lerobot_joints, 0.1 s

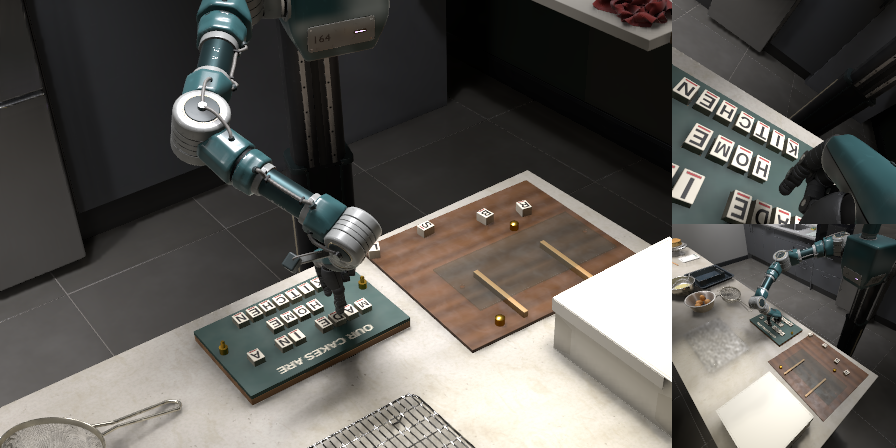R joints 73 27 -98 66 105 -98 -147, 496 -140 85, 1 4 -100, -100 -9 -1, 25, tips 15 19 124, 15 74 125, 6 44 74, -10 40 65, -21 39 59. Torso joints 891. Base. Camera 1938 -491 1268, -80 20 -57, 29 95 -7
{"j1.pos": 73.2, "j2.pos": 27.4, "j3.pos": -98.5, "j4.pos": 66.4, "j5.pos": 104.5, "j6.pos": -98.1, "j7.pos": -146.8, "grip.pos": 26, "thumb_x.pos": 15.4, "thumb_y.pos": 19.1, "thumb_z.pos": 124.3, "index_x.pos": 15.3, "index_y.pos": 74.4, "index_z.pos": 125.4, "middle_x.pos": 6.4, "middle_y.pos": 43.5, "middle_z.pos": 73.7, "ring_x.pos": -10.0, "ring_y.pos": 40.5, "ring_z.pos": 65.4, "little_x.pos": -21.2, "little_y.pos": 39.0, "little_z.pos": 59.1, "t1.pos": 890.7, "forward.pos": 0.0, "left.pos": 0.0, "turn_left.pos": 0.0}

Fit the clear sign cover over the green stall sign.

{"j1.pos": 73.3, "j2.pos": 27.4, "j3.pos": -97.8, "j4.pos": 66.2, "j5.pos": 105.7, "j6.pos": -97.8, "j7.pos": -144.3, "grip.pos": 26, "thumb_x.pos": 15.4, "thumb_y.pos": 19.2, "thumb_z.pos": 124.3, "index_x.pos": 15.3, "index_y.pos": 73.9, "index_z.pos": 125.3, "middle_x.pos": 6.4, "middle_y.pos": 43.3, "middle_z.pos": 73.0, "ring_x.pos": -10.1, "ring_y.pos": 40.3, "ring_z.pos": 65.9, "little_x.pos": -21.1, "little_y.pos": 39.7, "little_z.pos": 58.4, "t1.pos": 890.8, "forward.pos": 0.0, "left.pos": 0.0, "turn_left.pos": 0.0}
